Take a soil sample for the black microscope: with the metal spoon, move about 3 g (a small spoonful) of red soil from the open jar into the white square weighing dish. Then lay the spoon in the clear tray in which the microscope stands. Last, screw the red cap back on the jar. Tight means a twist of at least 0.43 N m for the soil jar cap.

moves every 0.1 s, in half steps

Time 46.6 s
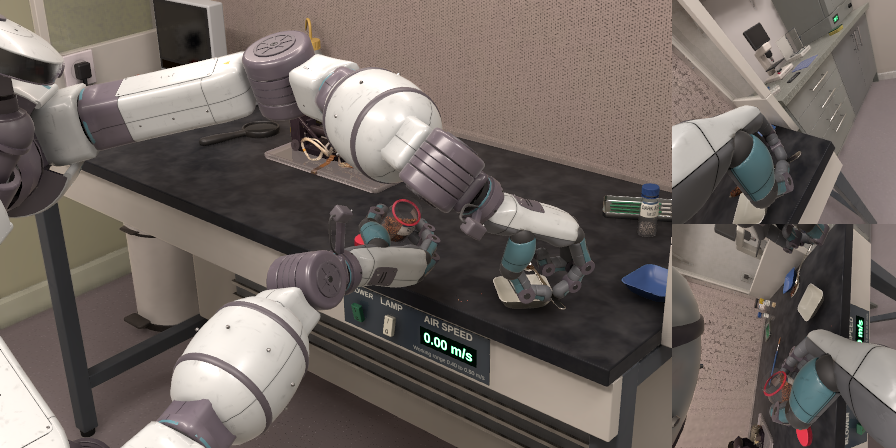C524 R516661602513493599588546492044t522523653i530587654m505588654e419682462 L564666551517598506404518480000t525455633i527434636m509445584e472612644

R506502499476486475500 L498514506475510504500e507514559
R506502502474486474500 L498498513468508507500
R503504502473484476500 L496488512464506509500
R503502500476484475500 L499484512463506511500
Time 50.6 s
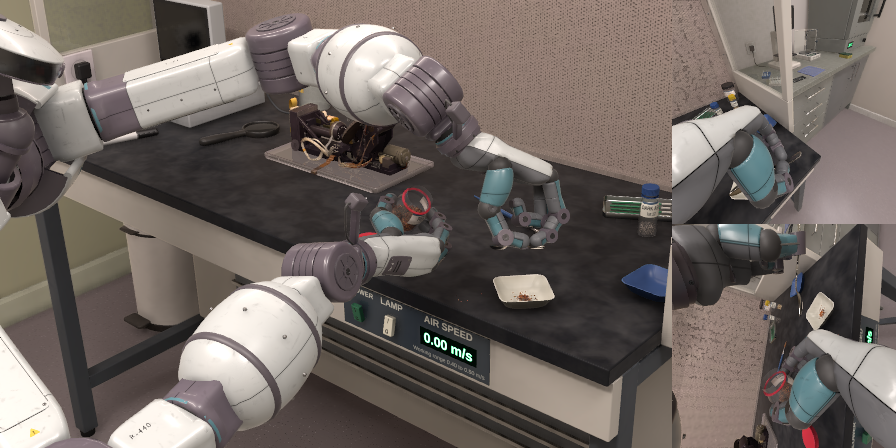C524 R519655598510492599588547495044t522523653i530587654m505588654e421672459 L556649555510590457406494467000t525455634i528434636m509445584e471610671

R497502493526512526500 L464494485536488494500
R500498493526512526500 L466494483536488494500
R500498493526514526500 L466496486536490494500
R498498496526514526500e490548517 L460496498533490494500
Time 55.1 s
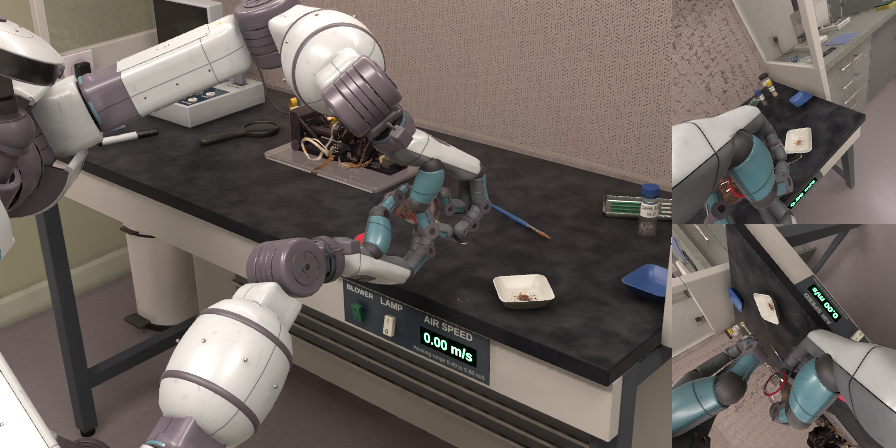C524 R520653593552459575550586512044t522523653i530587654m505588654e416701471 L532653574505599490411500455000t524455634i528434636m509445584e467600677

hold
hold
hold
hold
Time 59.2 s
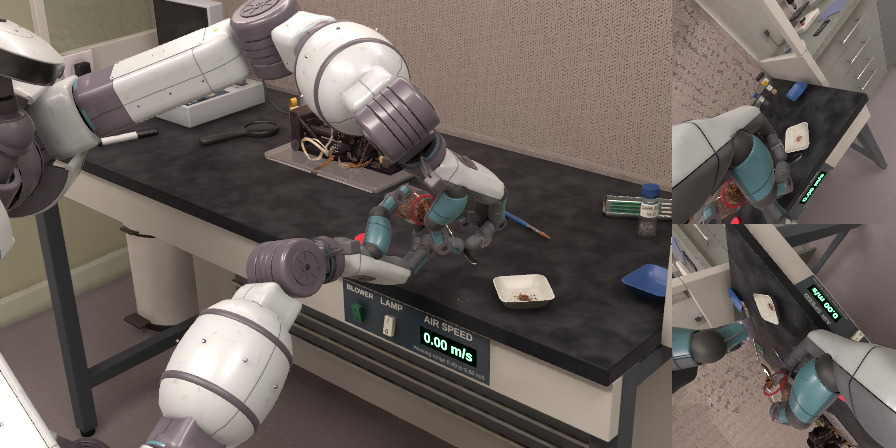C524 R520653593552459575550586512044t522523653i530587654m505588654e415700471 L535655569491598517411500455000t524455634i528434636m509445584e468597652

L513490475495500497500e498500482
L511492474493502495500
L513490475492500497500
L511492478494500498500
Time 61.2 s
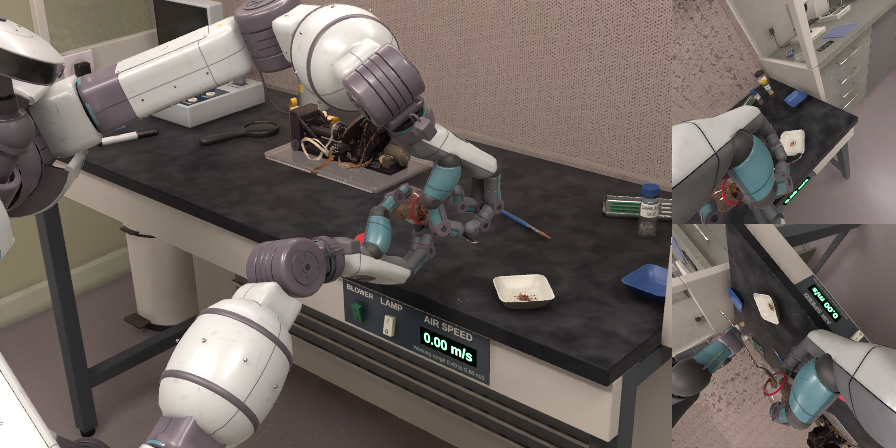C524 R520653593552459575550586512044t522523653i530587654m505588654e415700471 L535649569498599488412493453000t524455634i528434636m509445584e468599669

L496478509476500488500
L494480508476500488500e491502555
L494480508477500491500e490504552
L496480509478500489500
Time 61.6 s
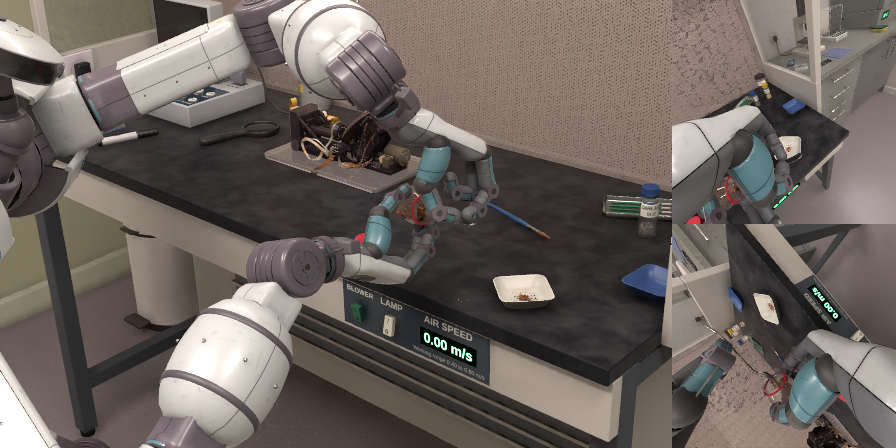C524 R520653593552459575550586512044t522523653i530587654m505588654e415700471 L534644570507596471411492454000t524455634i528434636m509445584e466600681

L497486508481500492500
L498490506486500495500
hold
hold
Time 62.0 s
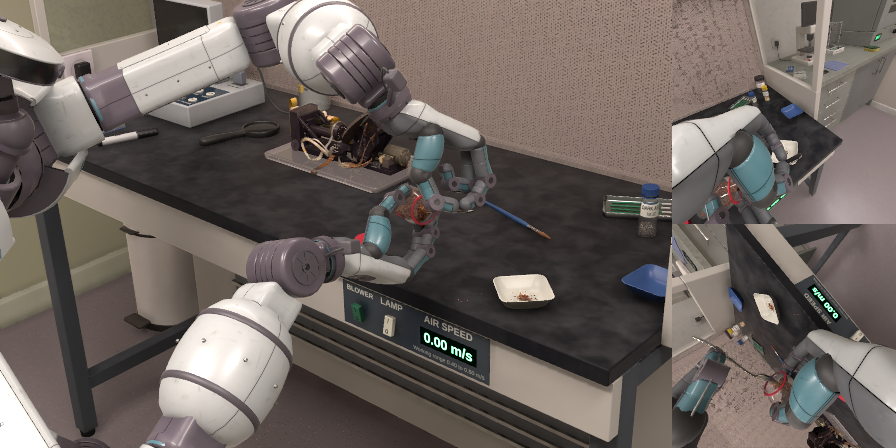C524 R520653593552459575550586512044t522523653i530587654m505588654e416700471 L534641571511592462411492455000t524455634i528434636m509445584e465602687

hold
hold
hold
L499498502497500498500
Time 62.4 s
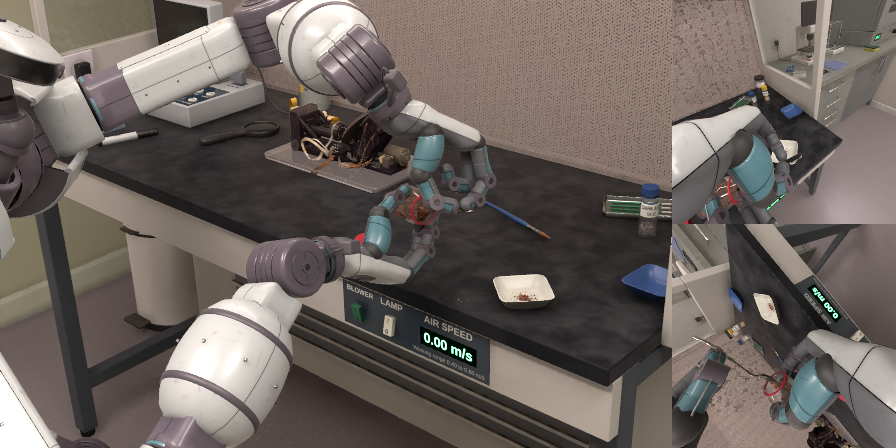C524 R520653593552459575550586512044t522523653i530587654m505588654e416701471 L534641570511592462411492455000t524455634i528434636m509445584e465602687

L498494503493500495500
L495492507491500496500
L497490508489500495500
L497488508487500494500
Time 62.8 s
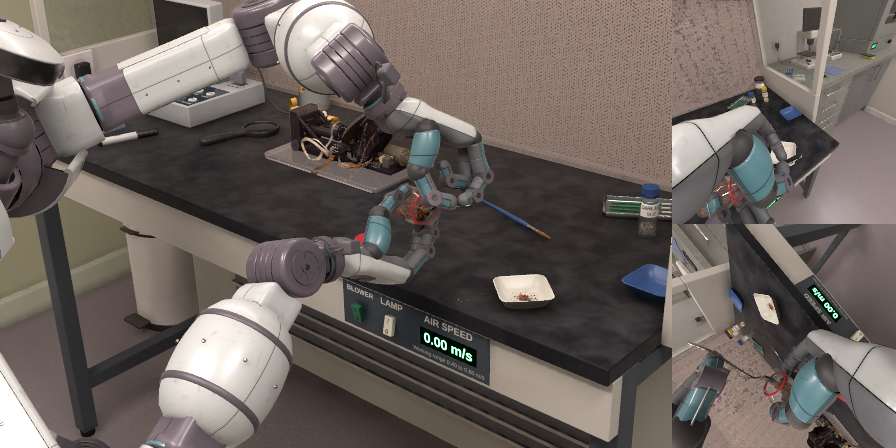C524 R520653593552459575550586512044t522523653i530587654m505588654e416700471 L534640571514589456411492456000t524455634i528434636m509445584e464604691

L495488507485500494500
L495490507487500494500
L498494506491500496500
hold
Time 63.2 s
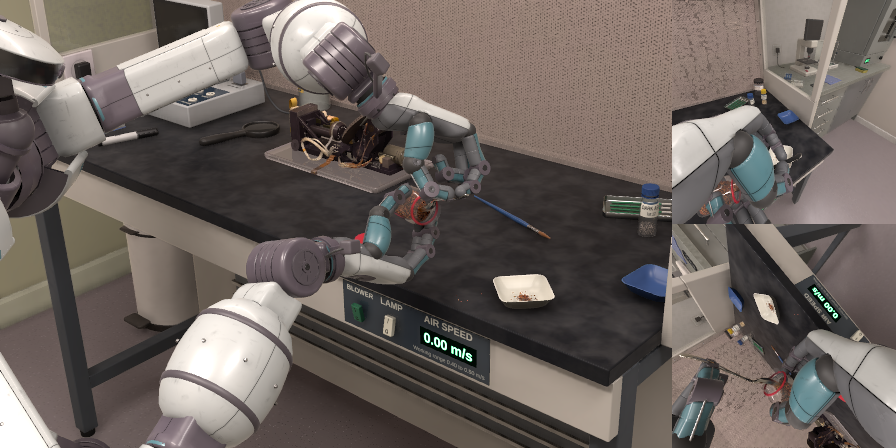C524 R520653593552459575550586512044t522523653i530587654m505588654e416700471 L533637572518584449410492456000t524455634i528434636m509445584e463606697

hold
hold
hold
hold
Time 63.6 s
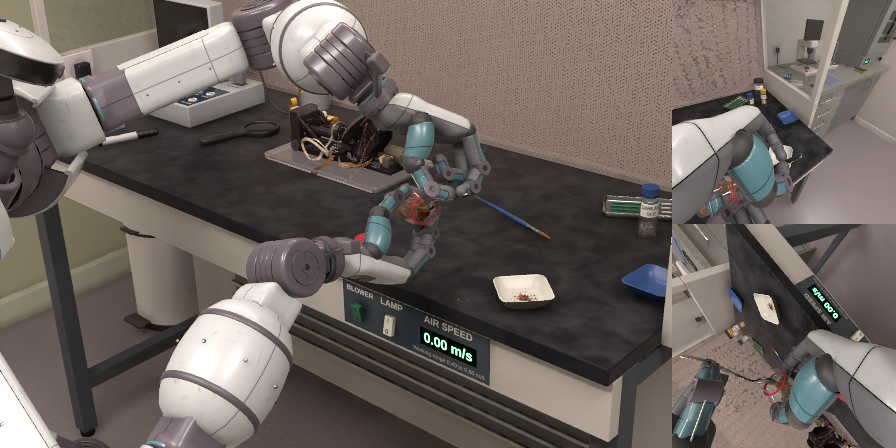C524 R520653593552459575550586512044t522523653i530587654m505588654e416701471 L533637572518584448410492456000t524455634i528434636m509445584e463607697

hold
hold
hold
hold
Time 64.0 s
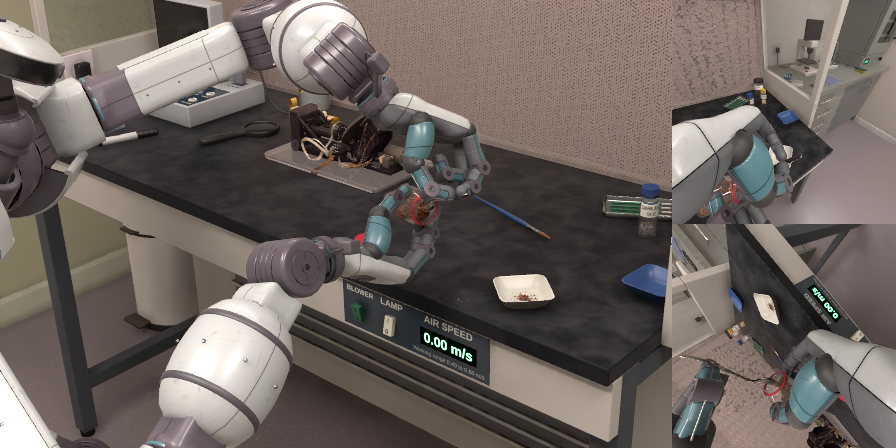C524 R520653593552459575550586512044t522523653i530587654m505588654e416701471 L533638572518584448410492456000t524455634i528434636m509445584e463607697

hold
hold
hold
hold
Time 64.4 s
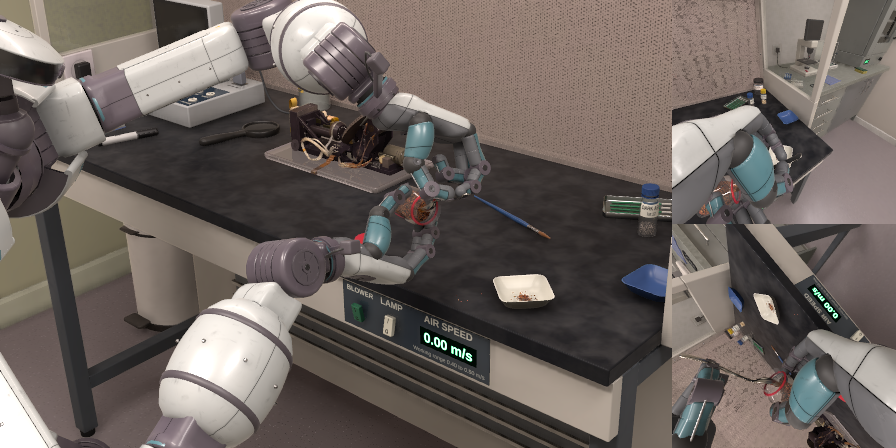C524 R520653593552459575550586512044t522523653i530587654m505588654e416701471 L533638572518584448410492456000t524455634i528434636m509445584e463607697

hold
hold
hold
L501504498504500501500
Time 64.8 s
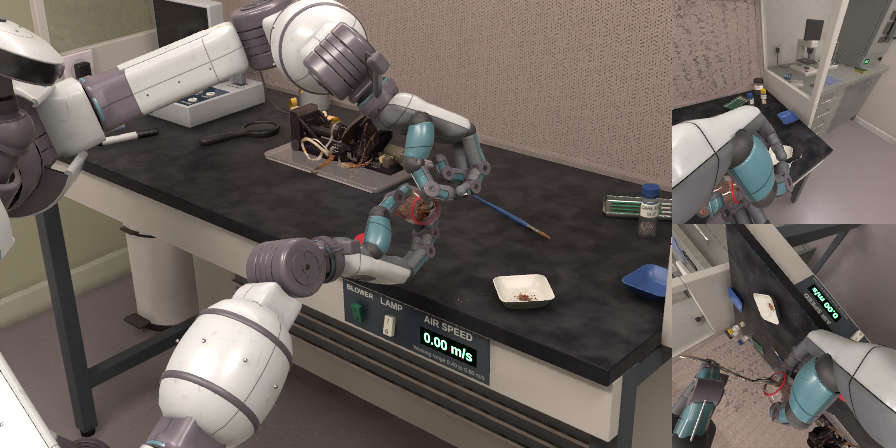C524 R520653593552459575550586512044t522523653i530587654m505588654e416701471 L533638572518584448410492456000t524455634i528434636m509445584e463607697

L501508496509500504500
L504512491517500510500e507476463
L506518487524500512500
L506520485530500514500
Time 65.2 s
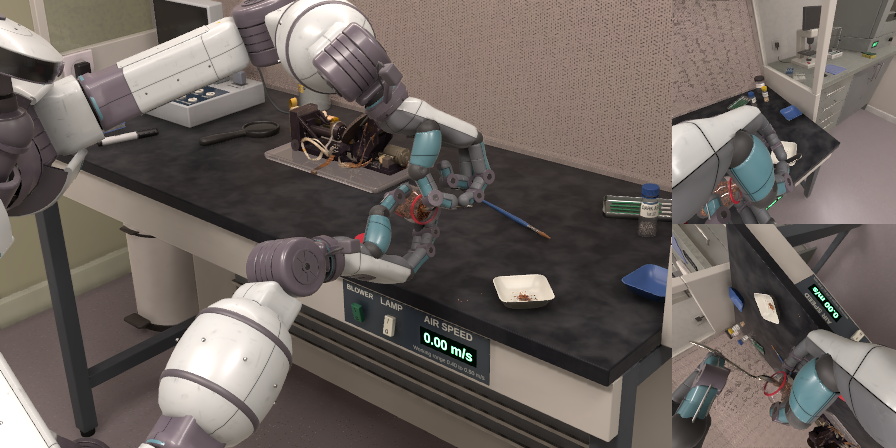C524 R520652593552459575550586512044t522523653i530587654m505588654e415700471 L534641571512591460411492455000t524455634i528434636m509445584e464603690

L506528485533500516500
L509526484536500515500
L510530483536500515500
L511526478533500516500e509482408
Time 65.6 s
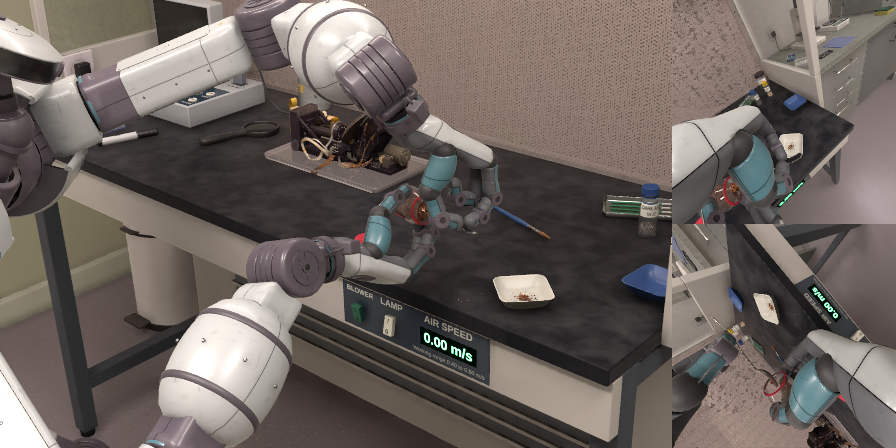C524 R520653593552459575550586512044t522523653i530587654m505588654e415700471 L535648568500599484412492453000t524455634i528434636m509445584e467600674

L512522472531500515500
L514514466525500510500
L517508463515500506500
L516504470509500504500
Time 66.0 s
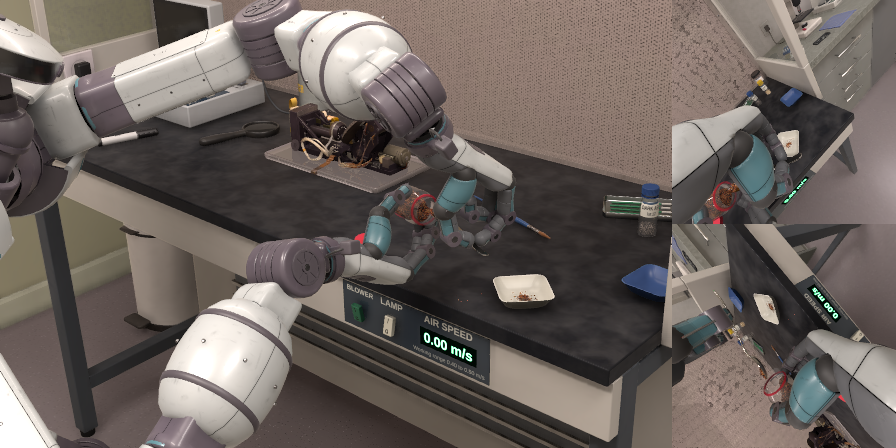C524 R520653593552459575550586512044t522523653i530587654m505588654e415700471 L538651562491600499413492452000t524455634i528434636m509445584e469598655

L512502479506500502500
L506500487
L501500496501500498500
hold
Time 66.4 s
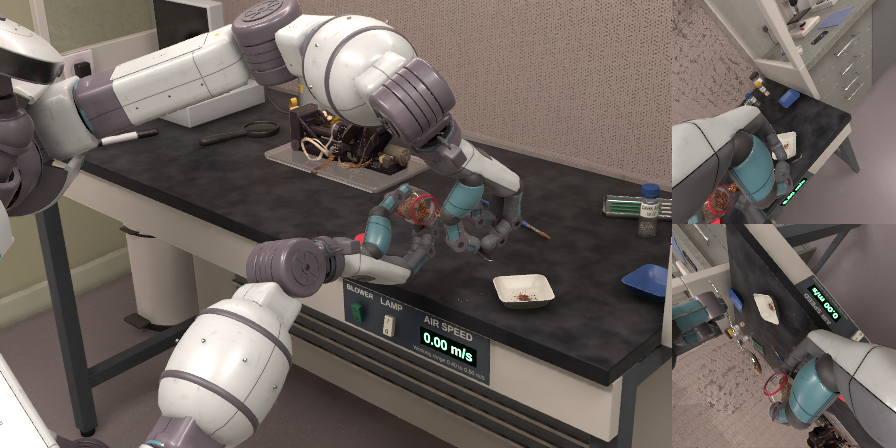C524 R520653593552459575550586512044t522523653i530587654m505588654e415700471 L539651560491600502413493452000t524455634i528434636m509445584e469599649

hold
L500498500
hold
hold
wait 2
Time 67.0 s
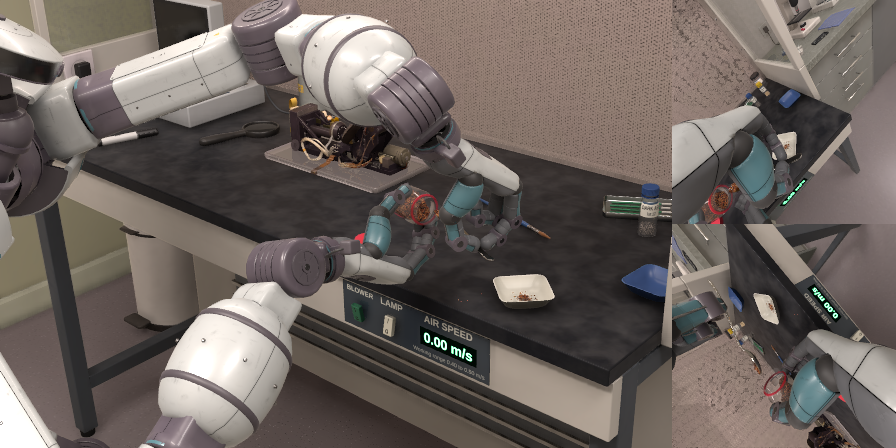C524 R520653593552459575550586512044t522523653i530587654m505588654e415700471 L539651560491600502413493452000t524455634i528434636m509445584e469599649

R490506510494500498500 L505500493
R481512521489500495500 L509500487
R474518530482498487500 L517506483500504500500
R471520534476496483500 L526512481498506499500
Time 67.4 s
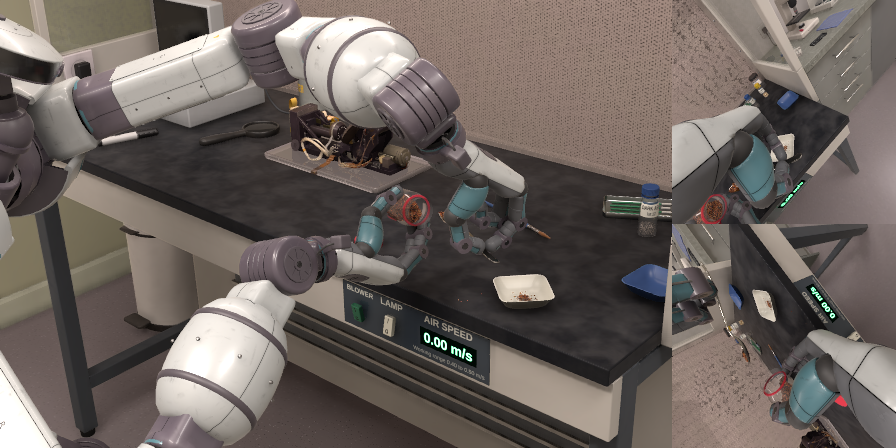C524 R517655597549463579554584506044t522523653i530587654m505588654e416701472 L541651558491600502412493453000t524455634i528434636m509445584e469600647

R483518524473492479500 L536520484497508498500e504514481
R496512509475488477500 L543524488497510498500e503514485
R504508501476486475500 L545526488497512498500
R506506499476484475500e505444465 L545526488497512498500
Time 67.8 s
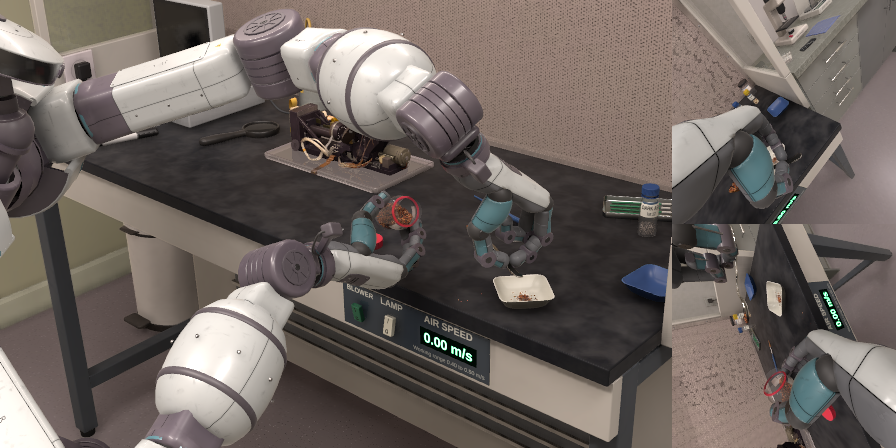C524 R514659601538471588567574495044t522523653i530587654m505588654e416696468 L550656555492600501409493459000t524455634i528434636m509445584e470603643

R507504497476484475500 L545524488497512498500
R505504496474486474500 L545526488497512498500
R507506497474486474500 L544526487497512498500
R507504497476484475500 L543528488497512498500
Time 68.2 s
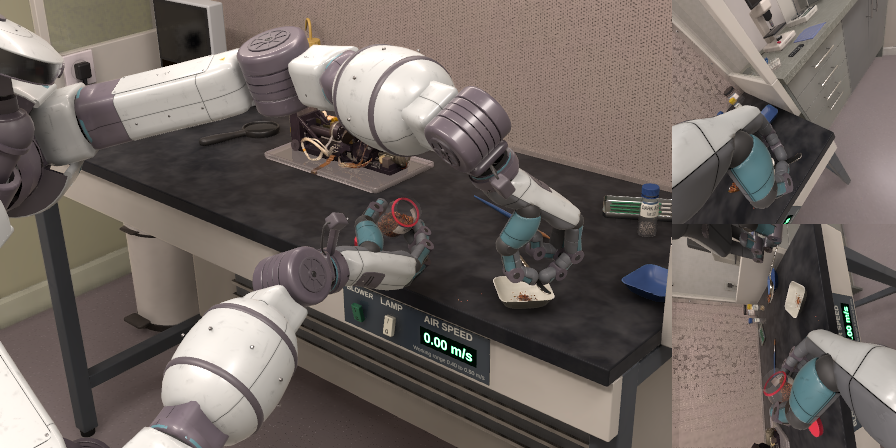C524 R515660601525481595579561491044t522523653i530587654m505588654e418685462 L558661553492600500406493466000t524455634i528434636m509445584e471609638

R506504499476484475500 L531536490497512498500
R506504499476486475500 L517540493494512498500e507522507
R506504502476486475500 L503528500484510501500
R506502499475486477500 L497510508475508504500
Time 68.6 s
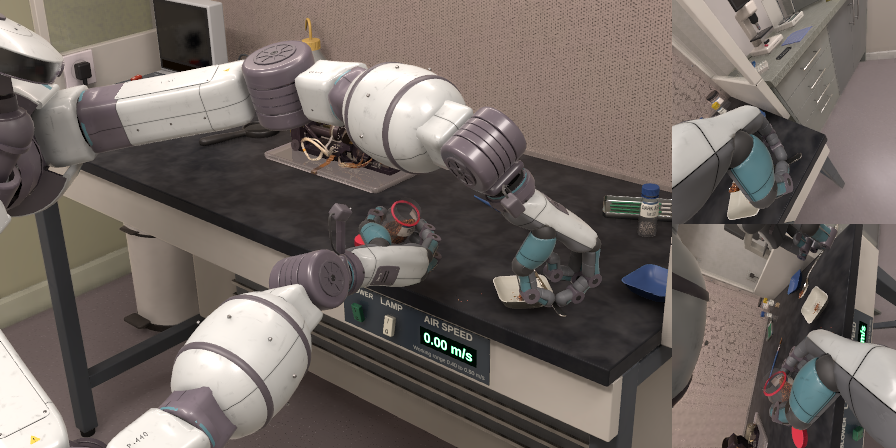C524 R515662601512495599590543492044t522523653i530587654m505588654e420673459 L564668550492600497404492475000t524455634i528434636m509445585e472614639

R504504501475486477500 L496496512467508508500
R506502502476486475500 L497490510465506512500
R506504502476484475500 L499486509463504511500
R506502499476484475500 L499486509463504511500e503530568
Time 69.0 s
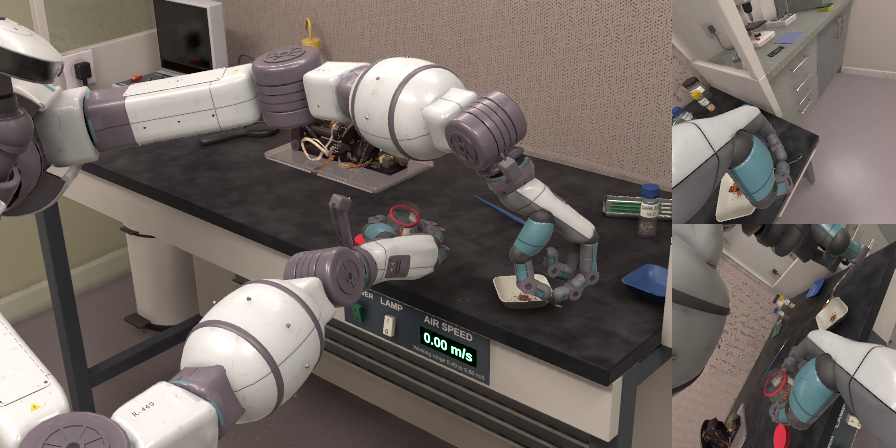C524 R516663601501512599597525496044t522523653i530587654m505588654e423661457 L563667551486596475403481483000t524455634i528434636m509445584e474620653

R504502501474486474500e515434496 L497484510463506511500e502530563
R503506502476486475500 L498486513462506512500e502536560
R505514506477486477500 L499486512462506512500
R507526507479488481500 L503488517462504512500
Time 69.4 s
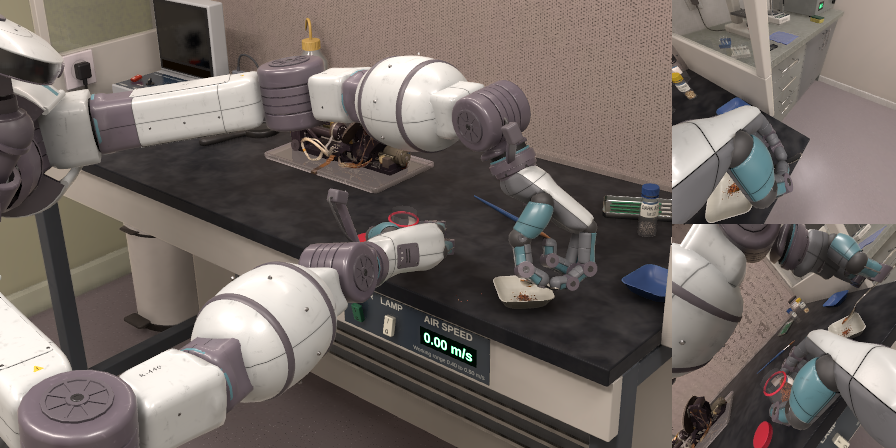C524 R517666602494532595600505505044t522523653i530587654m505588654e426649457 L562663553477583449405470495000t524455634i528434636m509445584e474627666

R507534510486494488500 L505488521464504513500
R506536509495498497500 L507488525464504513500
R503532507 L508486523464504513500
R502520501 L509488526465504515500
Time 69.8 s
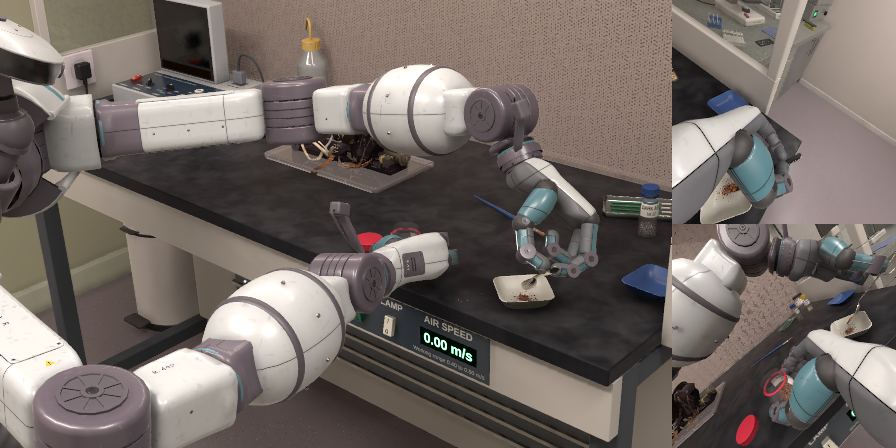C524 R518673603493537592600501508044t522523653i530587654m505588654e428650459 L563660556468564430408461506000t524455634i528434636m509445584e473638674

R500510500 L507488525465504515500e494548525
L507488525464504513500e494548523
L507490522464504513500
L508490520466504513500
